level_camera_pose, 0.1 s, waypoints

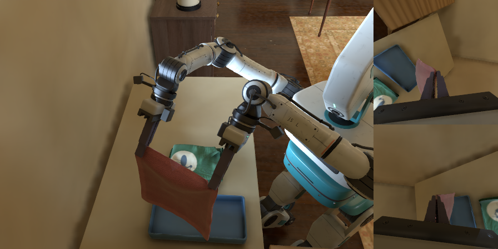R -168 690 564, -42 79 -45, 33 59 73, 3. L 41 678 441, -41 79 -45, -33 -59 -74, 8. Base. Camera 1790, -3 72 70, 100 5 0
R458673391458579455533559573003 L510670360459579455467441426008 B500500500

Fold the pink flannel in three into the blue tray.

R462677382467584457514549586001 L520674364473585455482450415006
